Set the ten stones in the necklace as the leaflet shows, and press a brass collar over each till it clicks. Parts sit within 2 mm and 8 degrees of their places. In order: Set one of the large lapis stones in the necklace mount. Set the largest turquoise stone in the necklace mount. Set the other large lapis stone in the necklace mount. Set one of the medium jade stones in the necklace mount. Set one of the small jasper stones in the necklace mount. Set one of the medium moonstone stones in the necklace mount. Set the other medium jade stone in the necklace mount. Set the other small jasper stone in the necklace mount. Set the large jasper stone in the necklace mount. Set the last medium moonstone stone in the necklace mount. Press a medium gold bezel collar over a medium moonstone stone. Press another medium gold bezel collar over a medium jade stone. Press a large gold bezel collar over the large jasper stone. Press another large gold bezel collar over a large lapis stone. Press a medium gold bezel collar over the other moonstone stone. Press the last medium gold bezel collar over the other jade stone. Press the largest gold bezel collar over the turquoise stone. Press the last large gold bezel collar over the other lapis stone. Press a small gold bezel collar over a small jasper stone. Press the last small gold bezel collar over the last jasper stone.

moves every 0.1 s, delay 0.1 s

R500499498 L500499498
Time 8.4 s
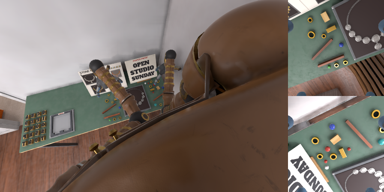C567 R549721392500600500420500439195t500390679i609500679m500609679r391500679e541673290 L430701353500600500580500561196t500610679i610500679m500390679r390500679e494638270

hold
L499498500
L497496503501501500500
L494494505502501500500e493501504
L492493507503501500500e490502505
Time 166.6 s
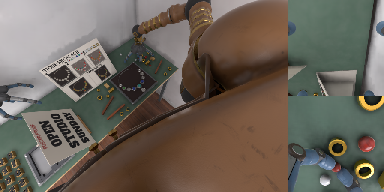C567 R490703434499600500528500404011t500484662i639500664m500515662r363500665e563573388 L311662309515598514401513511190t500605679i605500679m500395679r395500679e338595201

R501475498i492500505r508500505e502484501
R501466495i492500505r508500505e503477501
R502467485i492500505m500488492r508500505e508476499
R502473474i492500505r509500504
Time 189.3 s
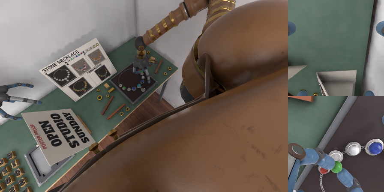C567 R496690387500600500415500448014t500484662i615500677m500517662r384500677e578554384 L310661309515598514401513511190t500605679i605500679m500395679r395500679e338595201

R501505500m500496498
R501506500t500502498i502500499m500497498r498500499
R501506499t500502499i505500498r495500498
R501504499t500501499i507500497m500498499r493500496
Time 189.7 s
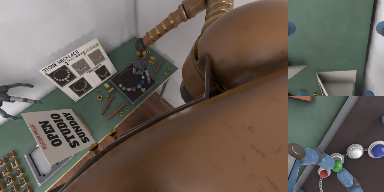C567 R497693387500600500415500448014t500484662i616500677m500517662r385500677e578556384 L311661309515598514401513511190t500605679i605500679m500395679r395500679e338595201

R501503499i508500496r492500496
R501502499i507500496r492500496
Ri506500496r493500496
Ri506500497r495500497
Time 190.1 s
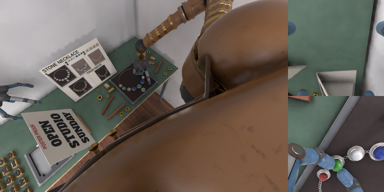C567 R497695387500600500415500448014t500483662i623500673m500517662r377500673e577558384 L311661309515598514401513511190t500605679i605500679m500395679r395500679e338595201

R500500500r496500497
Rt500501500i503500498r497500498
Ri502500499r497500498
R501500499i503500498
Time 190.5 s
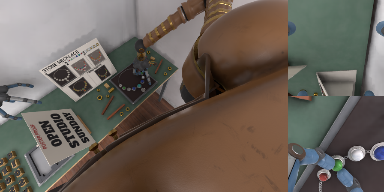C567 R496695387500600500415500448014t500483662i630500669m500517662r370500669e577558384 L311661309515598514401513511190t500605679i605500679m500395679r395500679e338595201

R501501499r497500498
R501502500i502500498
R500502500m500499500r497500498
R500502499i502500499
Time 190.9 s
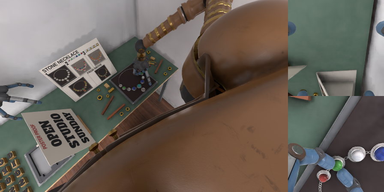C567 R497696387500600500415500448013t500483662i633500668m500517662r367500668e577559384 L311661309515598514401513511190t500605679i605500679m500395679r395500679e338595201

R501502499
R501502499t500501500i499500500r501500500
Rt500499500i498500501m500501500r501500501
Rt500498500m500502500
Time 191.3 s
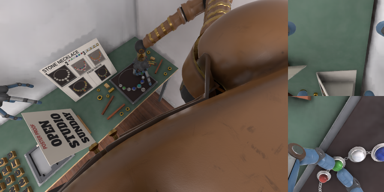C567 R496696387500600500415500448014t500483662i634500667m500517662r366500666e577559385 L310662309515598514401513511190t500605679i605500679m500395679r395500679e338595202

Rt500497500m500503500
Rt500496501m500504501
Rm500504501
Rt500496502
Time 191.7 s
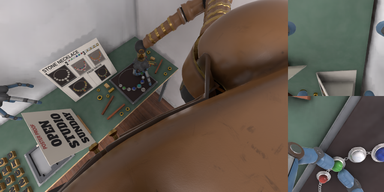C567 R496696387500600500415500448018t500481661i634500667m500519662r366500667e577559385 L311662309515598514401513511190t500605679i605500679m500395679r395500679e338595202

Rt500496502r501500500
Rt500499501
Ri499500501r502500501
Rt500501500
hold
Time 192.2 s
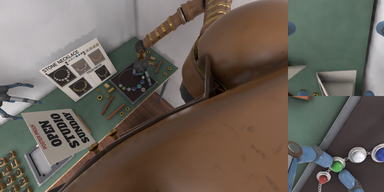C567 R496697387500600500415500448023t500478663i634500667m500521662r366500666e577559385 L311661309515598514401513511190t500605679i605500679m500395679r395500679e338595202

R501499499i512500491r489500492
R501492499i507500495m500500501r491500494
R501484500i510500491r490500492
R505479504500498500500i504500496
R509479510500496500500r499500499
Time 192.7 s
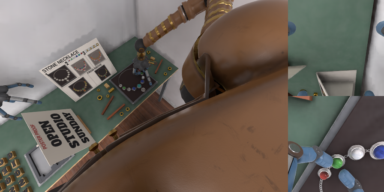C567 R496694387500600500415500448023t500479663i642500661m500521663r356500660e578557384 L311661309515598514401513511190t500605679i605500679m500395679r395500679e338595201

R517486521500493500500r498500498e507486496
R524496529500491500500e511492495
R527503533500491500500i505500496e513499495
R525507532500490500500
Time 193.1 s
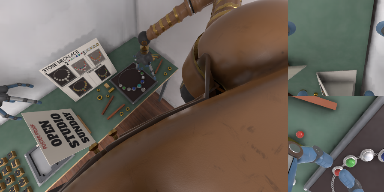C567 R502687394500600500419500441023t500479663i642500661m500521663r356500659e583550382 L311661309515598514402513511190t500605679i605500679m500395679r395500679e338595202

R522510529500491500500i503500497e516520495
R519512526501493500500e515525495
R515510520501496500500e506518498
R509506512501498500500
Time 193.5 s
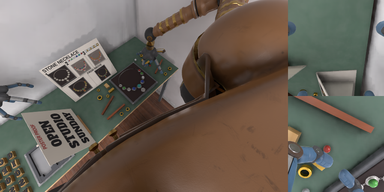C567 R513691409500600500430500429023t500479663i646500658m500521663r356500659e590556379 L310661309515598514401513511190t500605679i605500679m500395679r395500679e338595201

R504502506501499500500
hold
hold
R500505498
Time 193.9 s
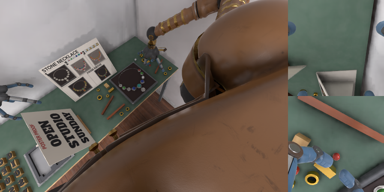C567 R516693413500600500431500427023t500479663i646500657m500521663r356500659e591558379 L310661309515598514401513511190t500605679i605500679m500395679r395500679e338594201

R500512498
R500515499
R500514500
R500513499
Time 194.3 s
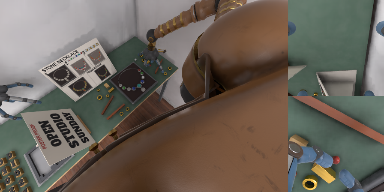C567 R516698413500600500431500428023t500479663i646500657m500521663r356500659e590561379 L310661309515598514401513511190t500605679i605500679m500395679r395500679e338594201

R500510499e499515500
R500507498e502518498
R500505498e504515497
Re500511499
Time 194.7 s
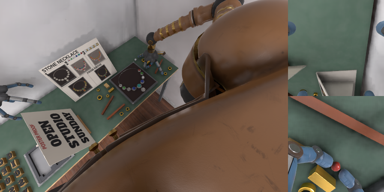C567 R515703413500600500431500427023t500479663i646500657m500521663r356500659e591568379 L311661309515598514401513511190t500605679i605500679m500395679r395500679e338595201

hold
Rt500504501m500496501r498500498
hold
Rt500504501m500496501
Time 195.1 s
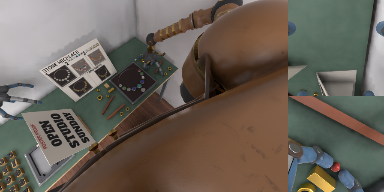C567 R515704413500600500431500428020t500480662i646500657m500520662r356500660e592570378 L310662309515598514401513511190t500605679i605500679m500395679r395500679e338595202

Rt500504501m500496501
Rt500499500m501500500
Rt500501499i497500502m500498498r499500499
Rt500502498i493500506m500496497r503500502
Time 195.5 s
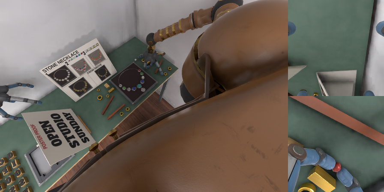C567 R515704413500600500431500428012t500484662i646500657m500516662r357500660e592570378 L310662309515598514401513511190t500605679i605500679m500395679r395500679e338595202

Ri492500506r506500505
R501501499i492500506r506500505
Ri492500506r506500504
hold
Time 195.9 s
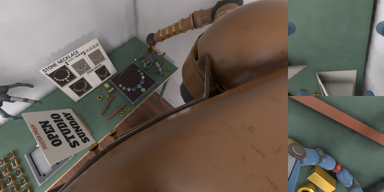C567 R515704413500600501431500428011t500485662i639500663m500516662r361500664e592570378 L310662309515598514401513511190t500605679i605500679m500395679r395500679e338595202

Ri492500506r506500504
Rr508500506
R501498499t500505497i492500506m500493495
R501490499t500508495m500488492
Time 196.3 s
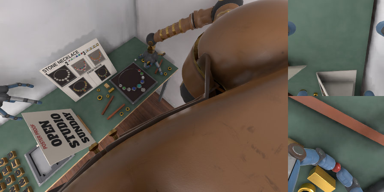C567 R515704413500600500431500428011t500484662i638500664m500515662r362500664e592570378 L310662309515598514401513511190t500605679i605500679m500395679r395500679e338595202

R500480499i492500505r508500505
R498470498500501500500i492500505m500488492r505500503e502481500
R493466492500504500500t500507495i492500505r505500503e499477502
R484467484500506500500i491500505r507500504e494481503
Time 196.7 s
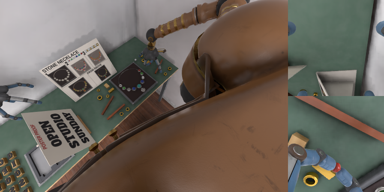C567 R515694412500600501430501429010t500486662i627500671m500515662r372500671e593565377 L310662309515598514401513511190t500605679i605500679m500395679r395500679e338595201

R475474476499507500500e487486506
R469481471499509500500
R466486468499510500500i496500502r503500501
R464489467500511500500
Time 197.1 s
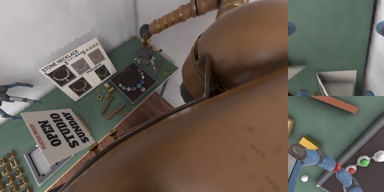C567 R503682402500600500421500438010t500486662i620500675m499515662r378500675e590556379 L310661309515598514401513511190t500605679i605500679m500395679r395500679e338594202

R465492467500512500500i496500501r503500501e471503512
R465493466499513500500r504500502e469504512
R464496466499513500500e470511511
R464502466499512501500e468517511
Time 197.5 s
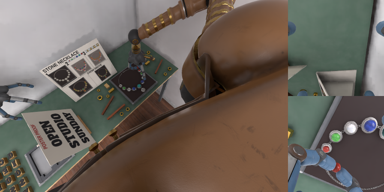C567 R486680387501600500411501455010t500486662i615500677m499515662r382500676e579558384 L310662309515598514401513511190t500605679i605500679m500395679r395500679e338595202

R465507467500512501500e465518510 Le500500504
R465509468500512500500e463520509
R466512467499511500500e462523507
R465512467499510501500
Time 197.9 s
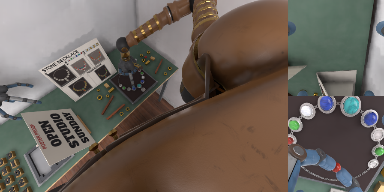C567 R472682374500600500404500471010t500486662i615500677m499515662r384500677e564564388 L311661309515598514401513511190t500605679i605500679m500395679r395500679e338595202

R467511470500509501500
R472511473500507500500
R478508479500504500500
R485505485500502501500e479510499
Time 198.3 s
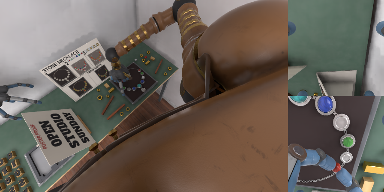C567 R456688360501600499401500485010t500486662i615500677m499515662r384500677e549575390 L311662309515598514401513511190t500605679i605500679m500395679r395500679e338595201

R493502491500501501500e487505499
R499501497e495501500
R501500500500500501500
hold
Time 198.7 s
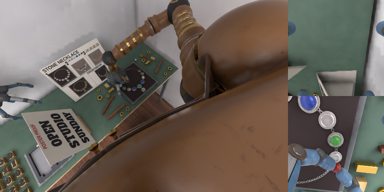C567 R453689357500600499401500487010t500486662i615500677m499515662r384500677e543577390 L311662309515598514402513511190t500605679i605500679m500395679r395500679e338595201

hold
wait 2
R502500500
Rm501488492r501500500
hold
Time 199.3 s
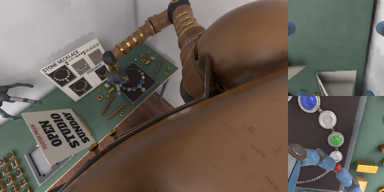C567 R453689357500600499401500487010t500486662i615500677m499515662r384500677e543577389 L311662309515598514402513511190t500605679i605500679m500395679r395500679e338595201

hold
R501502500t500506496m501491493
R501504499t500504497m501493495
R502505499t500503498m501494496
